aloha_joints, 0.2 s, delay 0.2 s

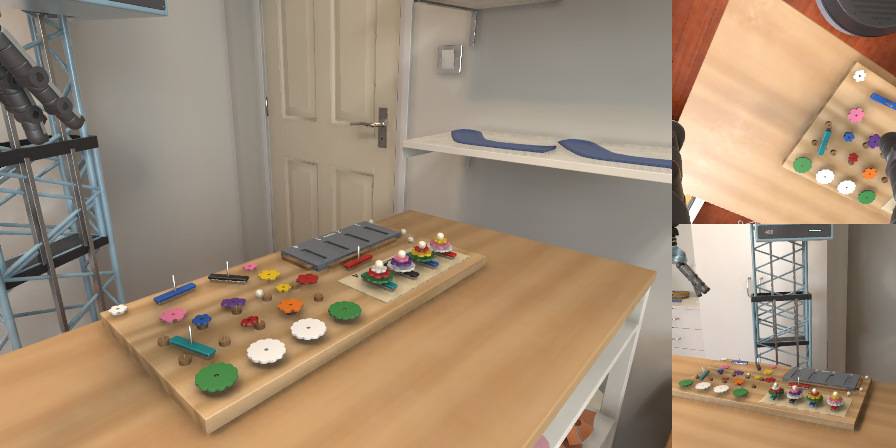R joints 59 43 7 119 -16 18 -129, 394 -440 313, 0 0 -100, 0 100 0, 152, tips 0 -93 176, 30 118 163, 0 90 178, -30 118 163. Torso joints 881. Camera 895 -757 373, -28 90 -32, 95 30 -1
[1.027, 0.755, 0.125, 2.084, -0.277, 0.317, -2.243, 1.00, 0.000, -0.093, 0.176, 0.030, 0.118, 0.163, 0.000, 0.090, 0.178, -0.030, 0.118, 0.163, 0.881]

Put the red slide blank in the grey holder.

[1.022, 0.743, 0.130, 2.091, -0.278, 0.324, -2.242, 0.97, 0.000, -0.086, 0.176, 0.030, 0.125, 0.157, 0.000, 0.083, 0.178, -0.030, 0.125, 0.157, 0.881]
